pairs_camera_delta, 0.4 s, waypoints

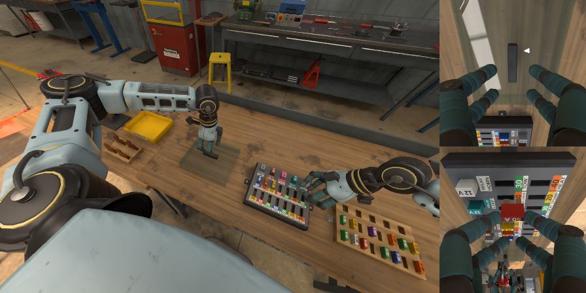R 287 146 483, -41 40 82, -41 72 -56, 24, tips 18 -20 131, 19 20 131, -19 12 128, -19 -12 128. L -36 0 599, 0 61 79, 42 -72 55, 38, tips 19 27 131, 19 -27 131, -19 -27 131, -19 27 131. Base. Camera 587, 0 -61 -79

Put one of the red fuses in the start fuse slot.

R: position x=-66 y=-24 z=+42 rotation rx=+0.3 ry=-0.1 rz=+0.3 grip=-14 thumb thumb_x=+0 thumb_y=+2 thumb_z=+0 index index_x=+0 index_y=-3 index_z=-1 middle middle_x=+0 middle_y=+6 middle_z=+2 ring ring_x=+0 ring_y=-5 ring_z=+2 | L: position x=+0 y=+0 z=+0 grip=-1 thumb thumb_x=+0 thumb_y=+0 thumb_z=-1 index index_x=+0 index_y=+0 index_z=+0 middle middle_x=+0 middle_y=+0 middle_z=+0 ring ring_x=+0 ring_y=+0 ring_z=+0 | base forward=+0 left=+0 turn_left=+0.0
